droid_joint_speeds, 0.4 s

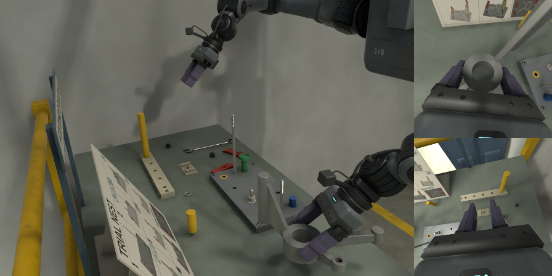R joints 120 74 -115 115 -56 -18 -53, 570 -387 307, 67 0 -74, 0 -100 0, 32. L joints 86 56 -122 113 -11 -33 -80, 544 206 92, 67 -27 -69, -38 -93 -1, 80. Torso joints 491. Camera 919 677 587, -32 -86 -40, -92 38 -6

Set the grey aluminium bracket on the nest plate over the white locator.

[0.00, 0.00, 0.00, 0.00, 0.00, 0.00, 0.00, 0.66, 0.27, -0.13, 0.20, 0.23, -0.48, 0.11, 0.22, 0.26, 0.001]
